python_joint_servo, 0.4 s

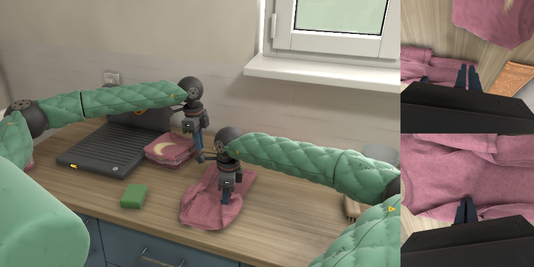R joints 107 33 -106 105 -77 78 -40, 752 -52 19, 0 5 -100, 95 31 1, 3. L joints 104 31 -97 82 -74 85 140, 901 103 97, 0 -14 -99, 100 0 0, 7. Torso joints 512. Camera -114 -372 744, 80 37 -47, 41 -91 -2
right.servo_j([1.864, 0.578, -1.843, 1.826, -1.352, 1.361, -0.691])
right.gripper.move(0.003)
left.servo_j([1.812, 0.544, -1.700, 1.428, -1.287, 1.486, 2.439])
left.gripper.move(0.007)
torso.move(0.512)

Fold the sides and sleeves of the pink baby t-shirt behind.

right.servo_j([1.883, 0.580, -1.838, 1.832, -1.331, 1.364, -0.740])
right.gripper.move(0.000)
left.servo_j([1.811, 0.544, -1.701, 1.429, -1.288, 1.484, 2.440])
left.gripper.move(0.009)
torso.move(0.514)
